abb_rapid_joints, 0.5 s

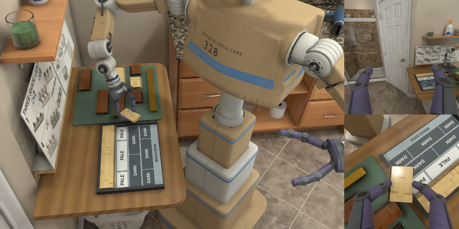R joints 69 67 -104 103 -48 7 114, 280 -325 79, -5 41 -91, 99 14 1, 43, tips 0 -30 145, 0 30 146. L joints -3 51 53 113 -75 32 155, 370 376 467, 65 -76 -7, -76 -65 2, 126, tips 0 75 146, 0 -74 147. Torso joints 654. Base. Camera 952 497 1119, -54 -46 -71, -66 75 1
T_ROB_R: MoveAbsJ [68.6,67.0,-103.8,103.4,-47.9,6.9,114.4], vmax, fine, tool0;
T_ROB_R: g_MoveTo 43.4;
T_ROB_R: Set_thumb [0.0,-30.1,145.5];
T_ROB_R: Set_index [0.0,29.8,146.1];
T_ROB_L: MoveAbsJ [-3.5,51.4,53.2,113.3,-74.9,32.2,154.7], vmax, fine, tool0;
T_ROB_L: g_MoveTo 126.1;
T_ROB_L: Set_thumb [0.0,74.6,146.0];
T_ROB_L: Set_index [0.0,-74.1,146.5];
Set_torso [653.7];
Set_base [0.0,0.0,0.0];

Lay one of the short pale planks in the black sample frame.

T_ROB_R: MoveAbsJ [59.2,72.4,-103.8,118.2,-26.8,-21.8,149.1], vmax, fine, tool0;
T_ROB_R: g_MoveTo 28.4;
T_ROB_R: Set_thumb [0.0,-5.6,137.5];
T_ROB_R: Set_index [0.0,-5.2,133.1];
T_ROB_L: MoveAbsJ [-3.3,51.6,53.1,113.3,-74.9,32.1,154.9], vmax, fine, tool0;
Set_torso [652.7];
